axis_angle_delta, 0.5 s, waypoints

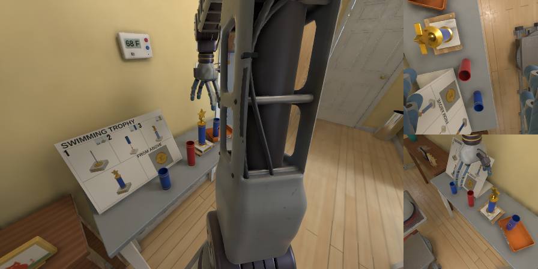R 665 -304 345, -1 1 -100, -98 18 1, 126, tips 18 -74 147, 18 74 147, -18 74 147, -18 -74 147. Camera 292 125 544, 57 -62 -55, -74 -68 0

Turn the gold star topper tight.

done
